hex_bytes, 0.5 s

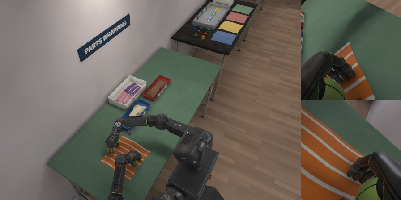R -278 1384 813, -1 100 1, -54 0 -84, 43, tips 15 18 124, 21 76 125, 4 76 125, -13 76 122, -28 78 109. L -116 1392 710, 0 100 0, -56 0 -83, 44, tips 15 -17 124, 21 -76 125, 4 -76 125, -13 -77 122, -28 -78 110. Base. Camera 1407, -1 73 69, 100 1 0

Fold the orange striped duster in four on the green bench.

8027FA8478008008008D18008008008008008008008008008008008008008008008027FE80480080080087A800800800800800800800800800800800800800800800800800800
